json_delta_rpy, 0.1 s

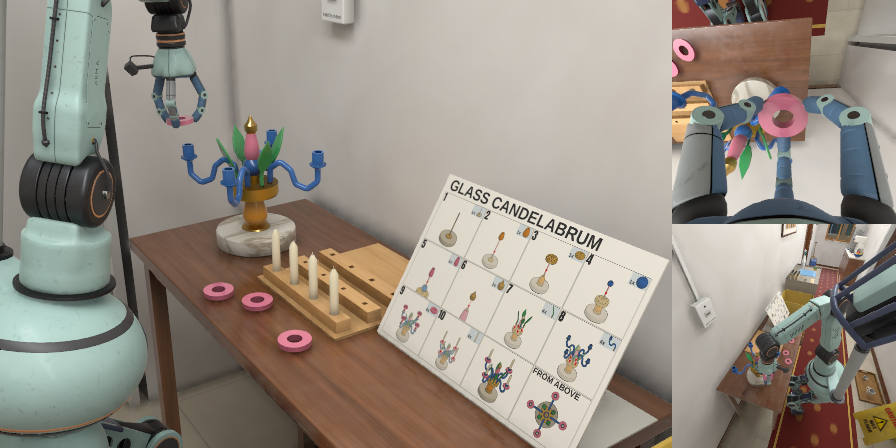R 318 211 278, 0 -3 -100, 71 71 -2, 51, tips 0 -34 146, 28 16 146, -30 17 146. Base. Camera -538 -1146 669, 65 66 -38, 71 -70 -1

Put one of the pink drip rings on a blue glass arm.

{"arm": {"position": {"x": 2.7, "y": -2.1, "z": -0.2}, "rotation": {"roll": 0.0, "pitch": 0.2, "yaw": -3.0}, "grip": 0.26}}
